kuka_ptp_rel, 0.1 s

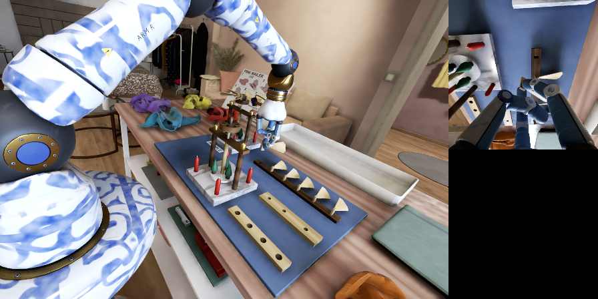R joints -19 44 -16 73 12 65 32, 617 89 127, 0 0 -100, 86 -51 0, 14, tips 0 27 99, 6 3 146, -11 3 148. Torso joints 527. Base. Camera 129 -324 408, 54 70 -47, 82 -55 14

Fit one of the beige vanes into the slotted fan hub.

PTP_REL {A1 -0.69, A2 -1.20, A3 -0.97, A4 1.17, A5 0.32, A6 0.15, A7 3.38}
GRIP(0.0)
